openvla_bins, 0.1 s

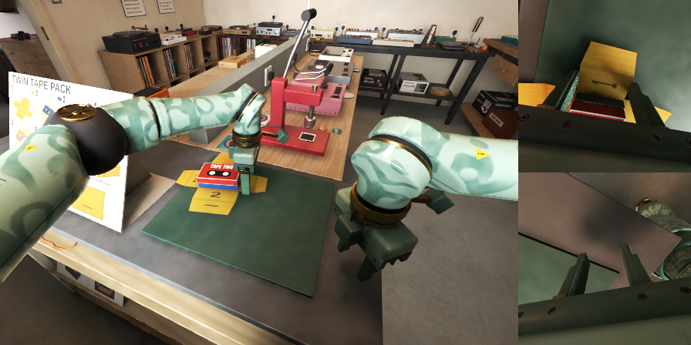R 161 147 381, 4 78 62, 30 59 -75, 45. L -28 21 612, 0 78 63, -14 62 -77, 69. Base. Camera 424, 0 -78 -63

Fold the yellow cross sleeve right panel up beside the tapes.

120 124 134 130 156 150 105 130 127 129 128 120 121 155 128 128 128
